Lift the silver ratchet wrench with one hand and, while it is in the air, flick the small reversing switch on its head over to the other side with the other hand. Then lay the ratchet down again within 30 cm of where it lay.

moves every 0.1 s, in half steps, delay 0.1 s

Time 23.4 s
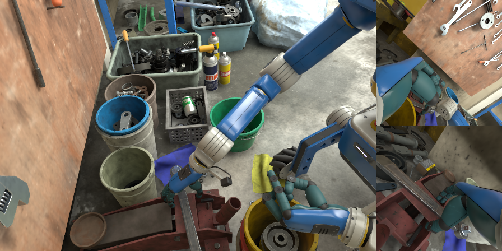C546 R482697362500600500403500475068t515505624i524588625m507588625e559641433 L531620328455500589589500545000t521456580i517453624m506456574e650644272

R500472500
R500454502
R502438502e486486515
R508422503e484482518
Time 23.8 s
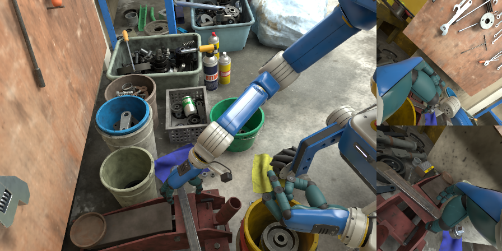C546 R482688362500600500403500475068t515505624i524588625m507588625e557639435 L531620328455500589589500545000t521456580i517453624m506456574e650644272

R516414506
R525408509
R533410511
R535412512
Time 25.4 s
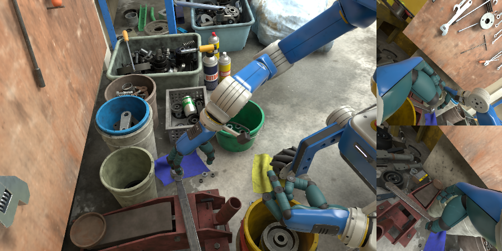C546 R491659365500600500403500475068t515505624i524588625m507588625e554635442 L531620328455500589589500545000t521456580i517453624m506456574e650644272

done
